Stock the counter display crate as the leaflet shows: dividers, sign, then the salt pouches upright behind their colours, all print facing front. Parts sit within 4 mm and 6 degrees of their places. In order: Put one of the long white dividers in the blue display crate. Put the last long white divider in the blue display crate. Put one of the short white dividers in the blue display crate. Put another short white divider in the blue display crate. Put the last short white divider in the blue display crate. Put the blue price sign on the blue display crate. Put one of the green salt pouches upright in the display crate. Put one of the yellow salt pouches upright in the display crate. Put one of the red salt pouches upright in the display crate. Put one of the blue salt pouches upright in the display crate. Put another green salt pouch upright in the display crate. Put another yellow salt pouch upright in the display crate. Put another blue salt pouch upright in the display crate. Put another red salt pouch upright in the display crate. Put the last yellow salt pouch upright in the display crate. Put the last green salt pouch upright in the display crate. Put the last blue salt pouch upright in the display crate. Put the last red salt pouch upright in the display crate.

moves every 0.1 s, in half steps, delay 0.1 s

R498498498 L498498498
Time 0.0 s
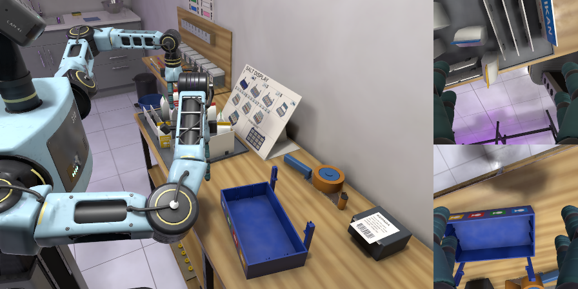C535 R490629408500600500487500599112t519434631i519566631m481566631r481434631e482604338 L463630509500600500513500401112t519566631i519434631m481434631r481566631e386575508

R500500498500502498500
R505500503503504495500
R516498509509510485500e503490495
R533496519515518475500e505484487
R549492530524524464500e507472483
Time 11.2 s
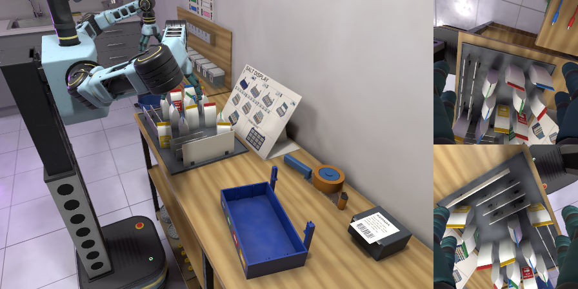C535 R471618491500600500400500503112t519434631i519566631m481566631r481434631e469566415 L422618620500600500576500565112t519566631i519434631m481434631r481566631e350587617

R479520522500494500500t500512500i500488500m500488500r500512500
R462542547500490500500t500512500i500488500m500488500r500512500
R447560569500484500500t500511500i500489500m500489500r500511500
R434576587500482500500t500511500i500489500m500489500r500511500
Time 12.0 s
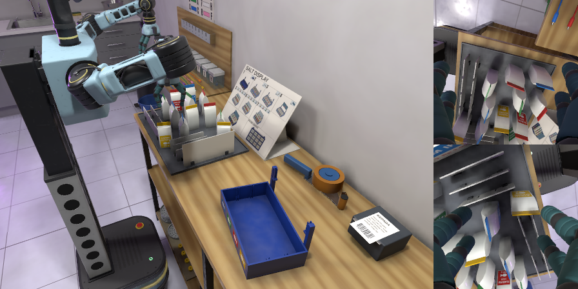C535 R453639515500600498401500485065t519461631i519541632m481541632r481458631e476567445 L422618620500600500576500565112t519566631i519434631m481434631r481566631e350588617

R423586597504478501500t500512500i500489500m500489500r500511500
R423586597504478499500t500512500i500489500m500489500r500512500
R425586597504478499500t500512500i500488500m500488500r500512500
R423584599504478499500t500512500i500487500m500487500r500513500
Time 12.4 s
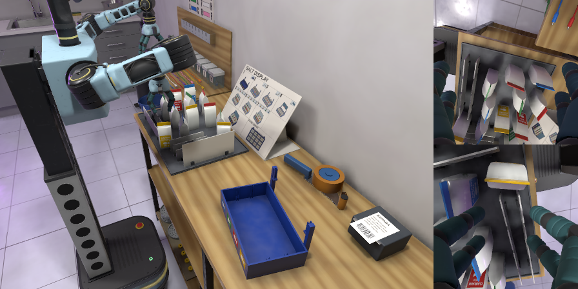C535 R440654532500600498404500472038t519475632i519529632m481529632r481471632e473574469 L422618620500600500576500565112t519566631i519434631m481434631r481566631e350588617

R423584597504478501500t500506499i500488499m500488499r500512499
R426582593504480501500t500505499i500493499m500493499r500506499
R432576586504480499500t500503499i500496499m500496499r500504499
R445560569504484499500t500508497i500489496m500489496r500510496
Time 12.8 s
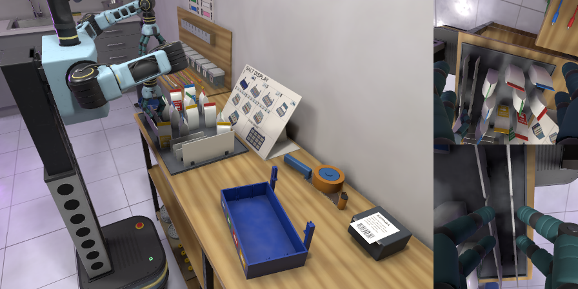C535 R429667547500600498408499462021t519482631i519519631m481519631r481481631e466582484 L422618620500600500576500565112t519566631i519434631m481434631r481566631e350587617

R462540547t500502500i500494499m500494499r500505499
R481522525504494501500t500507498i500487496m500487496r500513496
Rt500496502i500504502m500504502r500497502
hold
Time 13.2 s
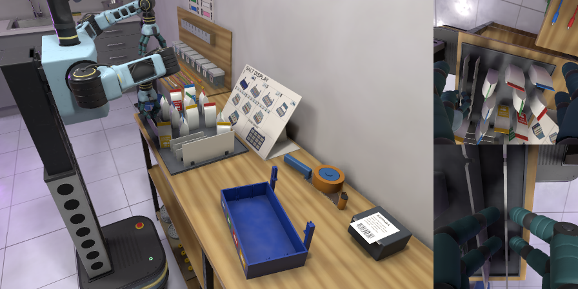C535 R422674556500600499410500456006t519488629i519510629m481510629r481490628e458590494 L422618620500600500576500565112t519566631i519434631m481434631r481566631e350587617

hold
hold
R498508498500502498500t500505500i500496500m500496500r500504500
R498520498t500505500
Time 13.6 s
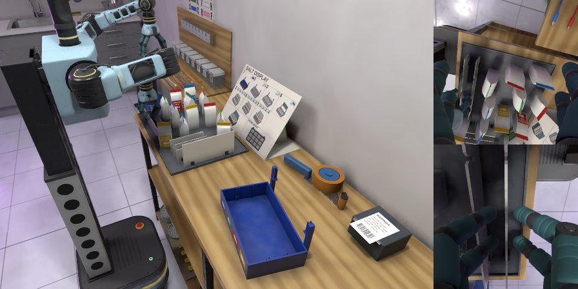C535 R422675556500600500410500456016t519484631i519516631m481516631r481484631e458590494 L422618620500600500576500565112t519566631i519434631m481434631r481566631e350587617

R498528498t500505500i500495500m500495500
R498526498t500505500i500496500m500496500r500504500
R498518498t500505500i500496500m500496500r500504500
Rt500505500i500496500m500496500e500512498
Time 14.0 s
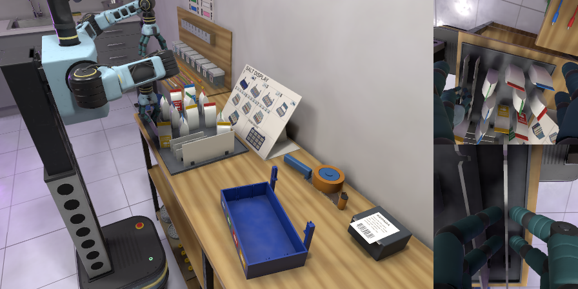C535 R422679556500600500410500456005t519490631i519511631m481511631r481489631e457592495 L422618620500600500576500565112t519566631i519434631m481434631r481566631e350587617

Rt500505500i500496500m500496500r500504500
Rt500501500i500495500m500501500r500504500
Ri500501500m500501500
Rt500507497i500491496m500491496r500507497
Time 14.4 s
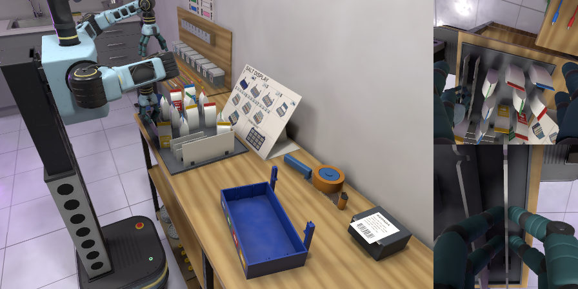C535 R422679556500600500410500456000t519492632i519509632m481510631r481493631e457594495 L422618620500600500576500565112t519566631i519434631m481434631r481566631e350587617

Rt500516491i500477487m500476488r500520488
R501498496t500524486i500465476m500465477r500531478
R499490496t500525484i500464473m500465474r500533475
R499476496m500466475e505498495
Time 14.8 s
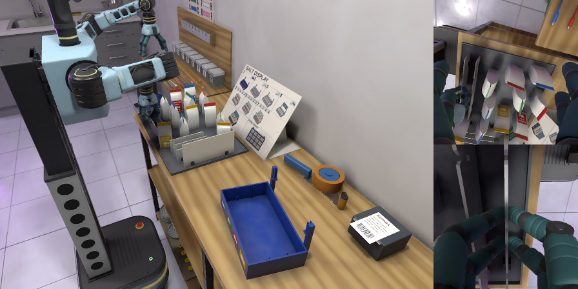C535 R422679556500600500410500456000t519495630i519507631m481507630r481494630e457593495 L422618620500600500576500565112t519566631i519434631m481434631r481566631e350587617

R498448498t500524485i500465474e510486492
R498416498
R498384498
R499362496
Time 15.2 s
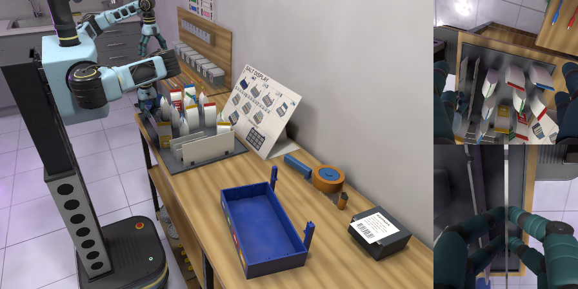C535 R422667556500600501410501456000t519495630i519507631m481507630r481495630e459588493 L422618620500600500576500565112t519566631i519434631m481434631r481566631e350588617

R504360489
R513372476
R535406450498502500500
R555442421
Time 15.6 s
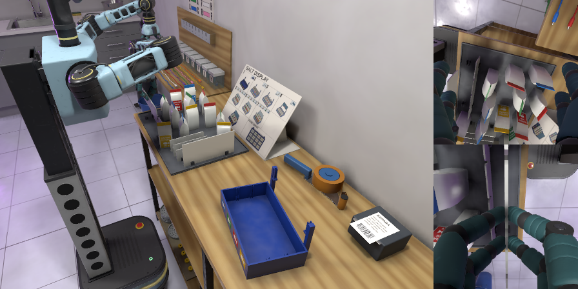C535 R424646554501600501410501456000t519495630i519507631m481507630r481495630e461580489 L422618620500600500576500565112t519566631i519434631m481434631r481566631e350588617

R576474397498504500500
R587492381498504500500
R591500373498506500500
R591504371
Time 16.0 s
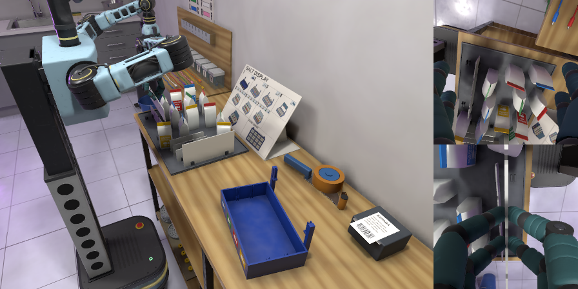C535 R439642534501600501409501459000t519495630i519507631m481507630r481495630e474575466 L422618620500600500576500565112t519566631i519434631m481434631r481566631e350588617

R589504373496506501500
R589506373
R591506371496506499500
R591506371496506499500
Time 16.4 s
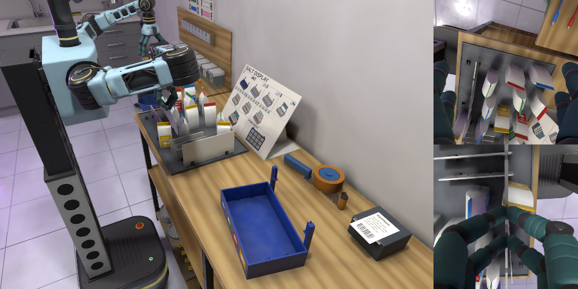C535 R455643513501600500408501461000t519495630i519507631m481507630r481495630e478577440 L422618620500600500576500565112t519566631i519434631m481434631r481566631e350588617

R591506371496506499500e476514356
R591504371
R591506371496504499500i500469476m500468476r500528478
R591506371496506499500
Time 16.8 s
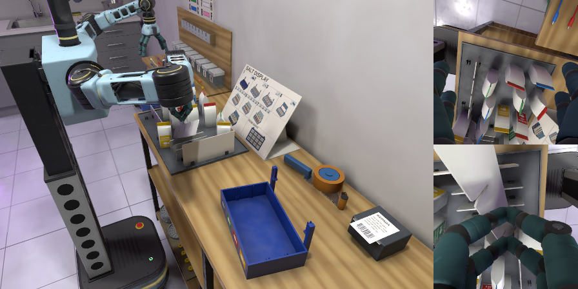C535 R470643494500600500407500464000t519498629i519505630m481505630r481498628e475579421 L422618620500600500576500565112t519566631i519434631m481434631r481566631e350588617

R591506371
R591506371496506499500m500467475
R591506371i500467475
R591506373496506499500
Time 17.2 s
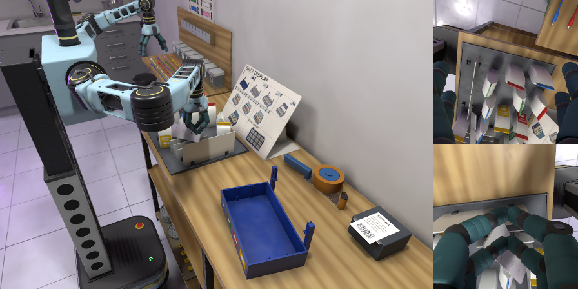C535 R486644472500600499406500467000t519498629i519506630m481506630r481497629e465584401 L422618620500600500576500565112t519566631i519434631m481434631r481566631e350588617

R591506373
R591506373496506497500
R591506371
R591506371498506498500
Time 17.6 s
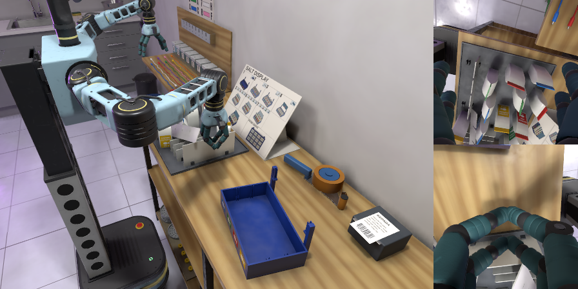C535 R503645451500600498405500470000t519497629i519507630m481506631r481497629e457588392 L422618620500600500576500565112t519566631i519434631m481434631r481566631e350588617

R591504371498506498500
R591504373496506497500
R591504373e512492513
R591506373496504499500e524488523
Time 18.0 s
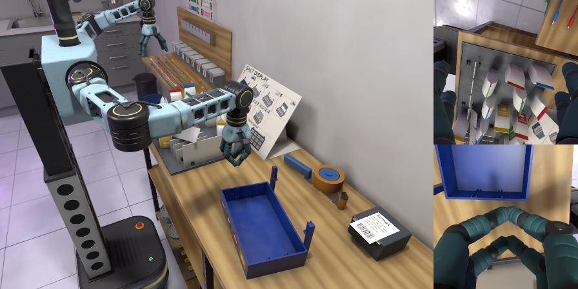C535 R519646429500600498404500473000t519497629i519507630m481506631r481497629e454589390 L422618620500600500576500565112t519566631i519434631m481434631r481566631e350587617

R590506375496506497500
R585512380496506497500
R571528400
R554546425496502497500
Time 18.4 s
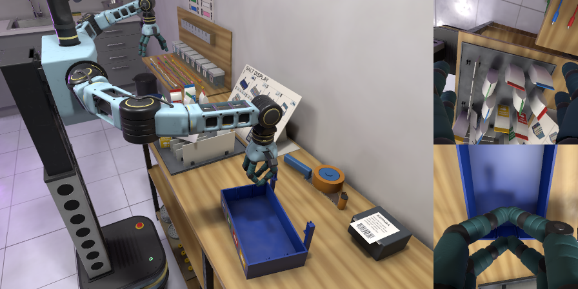C535 R535648409499600498403499476000t519497629i519507630m481506631r481497629e459588394 L422618620500600500576500565112t519566631i519434631m481434631r481566631e350587617

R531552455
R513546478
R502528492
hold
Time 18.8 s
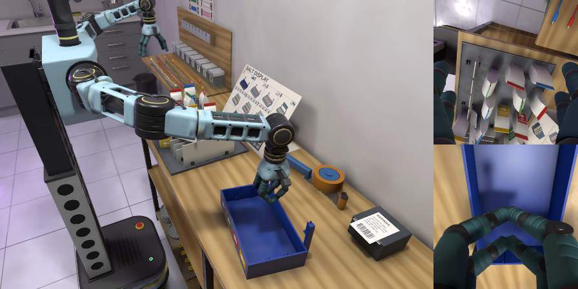C535 R541657401500600496403499477000t519497629i519507630m481506631r481497629e465590401 L422618620500600500576500565112t519566631i519434631m481434631r481566631e349587617

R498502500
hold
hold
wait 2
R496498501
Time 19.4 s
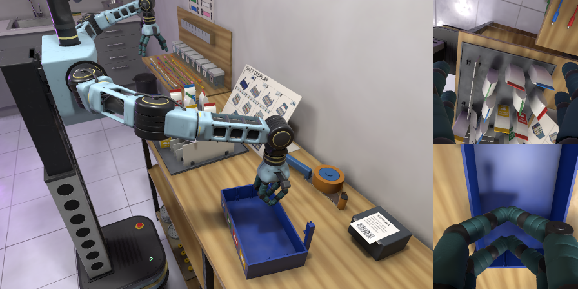C535 R541658401500600496403499477000t519497629i519507630m481506631r481497629e465590401 L422618620500600500576500565112t519566631i519434631m481434631r481566631e350587617

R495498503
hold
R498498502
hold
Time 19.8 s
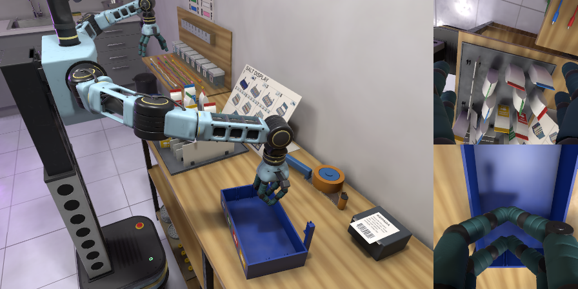C535 R541658401500600496403500477000t519497629i519507630m481506631r481497629e465590400 L422618620500600500576500565112t519566631i519434631m481434631r481566631e350587617

hold
R489496516503488496500t500518488i500469478m500470478r500526481
R476492536507470495500t500506495i500484490m500485490r500512492
R455488571514442493500t500490501i500504499m500504499r500492501
R439482600520416494500t500486502i500512501m500512501r500485503
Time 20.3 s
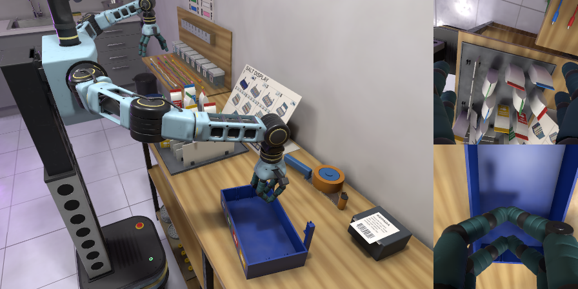C535 R538657407503600500408503462000t519494629i519506630m481507630r481496628e461590396 L422618620500600500576500565112t519566631i519434631m481434631r481566631e350587617

R426480624524398495500m500511501r500486503
R422478635527388497500t500492501r500490502
R421480639528384502500
R421480641529382506500
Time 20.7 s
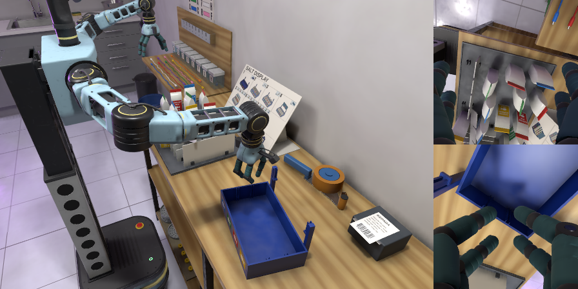C535 R525653429501599515449514415019t519482631i519517631m481517631r481483631e455590390 L422618620500600500576500565112t519566631i519434631m481434631r481566631e350587617

R421480641528380512500e531488527 Le502500498
R421478641525380517500
R421478641522380521500
R422478644520380522500
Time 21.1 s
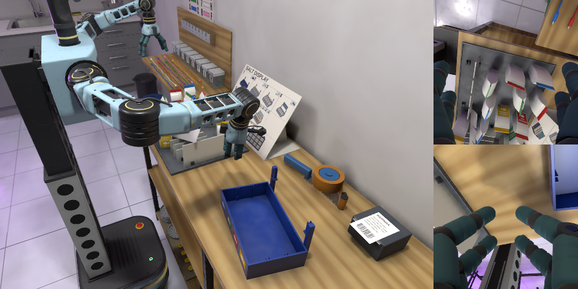C535 R511650454478595522515525404020t519482631i519518631m481518631r481482631e462588396 L422618620500600500576500565112t519566631i519434631m481434631r481566631e350587617

R422480645515378526500
R420480645511378527500e583490635
R420480647505378527500e576492658
R420478647500378529500e561490682
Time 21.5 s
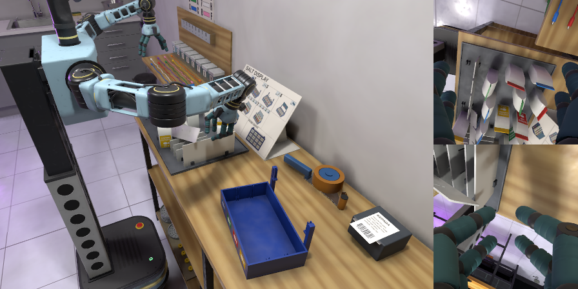C535 R497647478454589502570538440020t519482631i519518631m481518631r481482631e475587418 L422618620500600500576500565112t519566631i519434631m481434631r481566631e350588617

R418480647496378528500
R416482644493380527500e515490719
R418488636489386522500e484476723
R422500623488394518500e455474713
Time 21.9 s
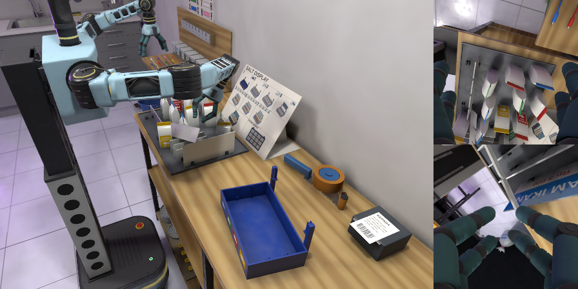C535 R483643503453579462586550498020t519482631i519518631m481518631r481482631e479585454 L422618620500600500576500565112t519566631i519434631m481434631r481566631e350588617

R441532592489420512500e449506665
R462562560495448507500e455532611
R481572525497474504500e474548560
R495564505e486540530
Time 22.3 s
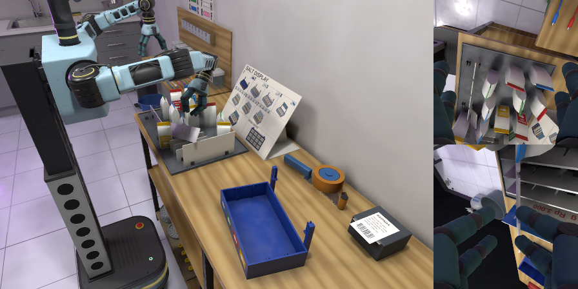C535 R475650516466574442578556526020t519482631i519518631m481518631r481482631e472585475 L422618621500600500576500565112t519566631i519434631m481434631r481566631e350588617

R498538498
hold
R498504498
hold
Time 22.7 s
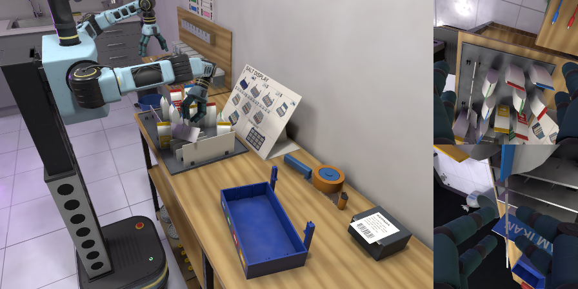C535 R475656516467574441578556528020t519482631i519518631m481518631r481482631e470590479 L422618620500600500576500565112t519566631i519434631m481434631r481566631e350587617

hold
hold
hold
hold
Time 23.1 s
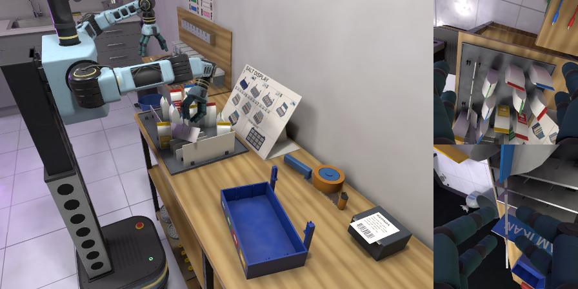C535 R475656516468574441578556528020t519482631i519518631m481518631r481482631e470590479 L422618620500600500576500565112t519566631i519434631m481434631r481566631e350587617

R499498494
hold
R499500494
hold
R499500496
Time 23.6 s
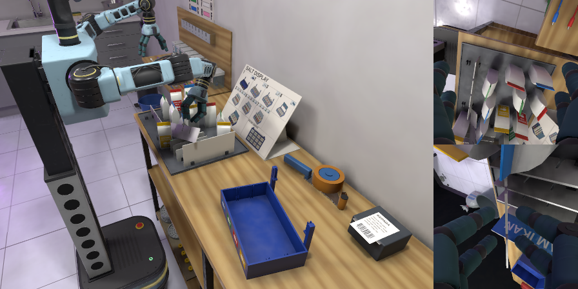C535 R475656516468574441578556528020t519482631i519518631m481518631r481482631e471590478 L422618620500600500576500565112t519566631i519434631m481434631r481566631e349587617

hold
R497502493
R494510489
R489520482502500498500
R485530474
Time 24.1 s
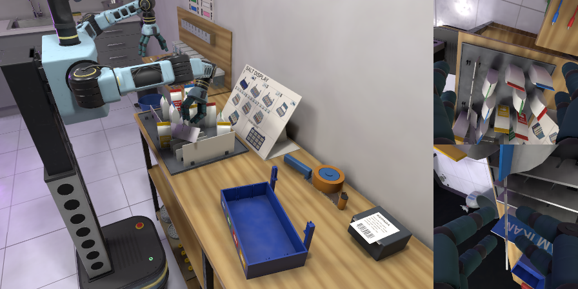C535 R475657515468574441578556528020t519482631i519518631m481518631r481482631e471590478 L422618620500600500576500565112t519566631i519434631m481434631r481566631e350587617

R484532470
R485528474
R489520482
hold
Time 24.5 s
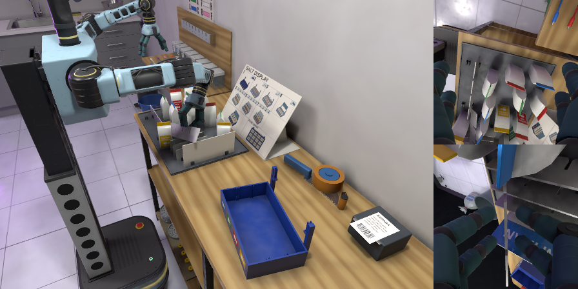C535 R472663511468575442578555529020t519482631i519518631m481518631r481482631e473591474 L422618620500600500576500565112t519566631i519434631m481434631r481566631e350587617

R497504493
hold
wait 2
R498498498t500504500i500495500m500495500r500505500
hold
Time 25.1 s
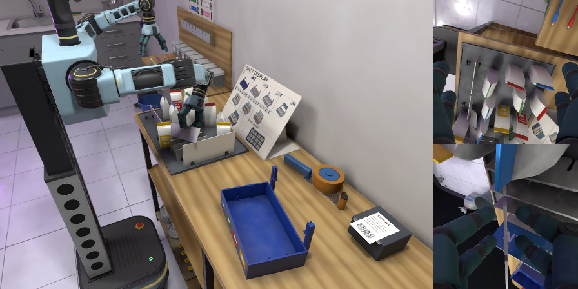C535 R472664510468575442578555529019t519482631i519518631m481518631r481482631e473592473 L422618620500600500576500565112t519566631i519434631m481434631r481566631e350587617

R498498498500500502500t500504500i500495500m500495500r500505500
R498498498t500504500i500495500m500495500r500505500
Rt500504500i500495500m500495500r500505500
Rt500504500i500495500m500495500r500505500
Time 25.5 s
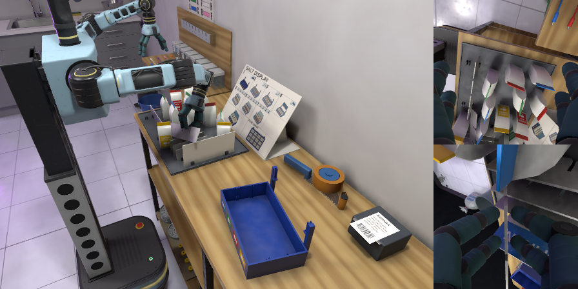C535 R472664510467575442578556529009t519487631i519512631m481512631r481488631e473592473 L422618620500600500576500565112t519566631i519434631m481434631r481566631e350587617

Rt500504500i500495500m500495500r500505500
R498498498500500498500t500504500i500495500m500495500r500505500
R496494497501500496500t500504500i500495500m500495500r500501500
R496486497504498493500t500501500i500498499m500498499r500503499
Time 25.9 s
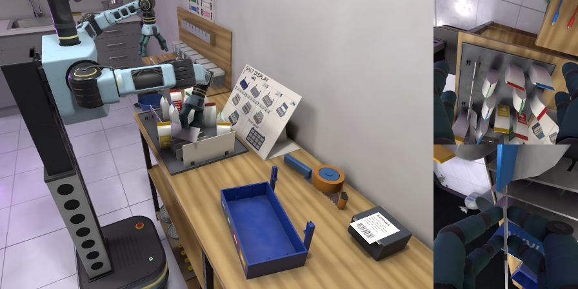C535 R472663510468575442578555529000t519491631i519508632m481508632r481492632e473592473 L422618620500600500576500565112t519566631i519434631m481434631r481566631e350587617

R497474495509494485500t500509495i500484491m500484491r500517491
R497458495517488477500t500518489i500471481m500472481r500530481
R495444495522486470500t500524484i500464472m500465473r500537472
R493432495529484467500t500522486i500465474m500466474r500536473e506418448
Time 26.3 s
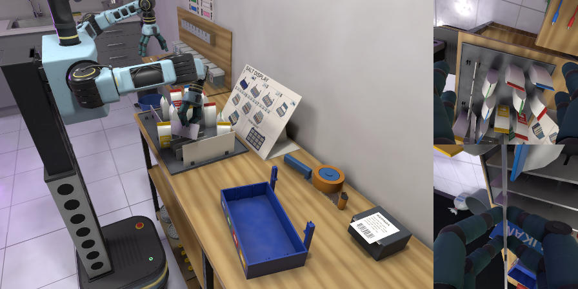C535 R472659510478581446582546536000t519493630i519506631m481506631r481493631e475587470 L422618620500600500576500565112t519566631i519434631m481434631r481566631e349587617

R493424493533484468500
R493420493538486471500i500466474
R496422491543490480500
R498426491547492491500
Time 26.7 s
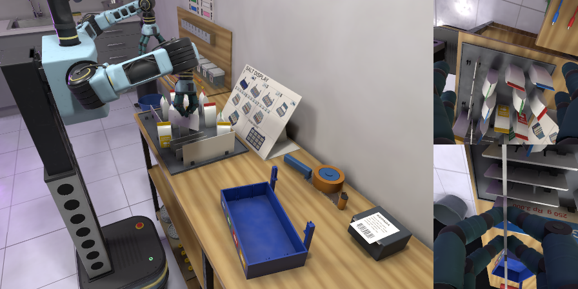C535 R471644510501594467584517552000t519494629i519506631m481506630r481494631e476570454 L422618620500600500576500565112t519566631i519434631m481434631r481566631e350588617

R500432490547494501500
R502438492544496505500
R500454492535498507500
R499468496525498505500
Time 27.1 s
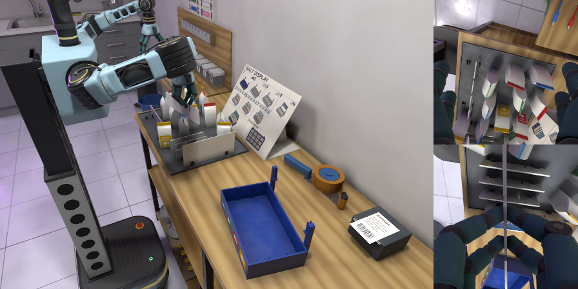C535 R471634509501600493582503557000t519494629i519506631m481506630r481494631e476567437 L422618620500600500576500565112t519566631i519434631m481434631r481566631e350588617

R499484496
hold
hold
hold
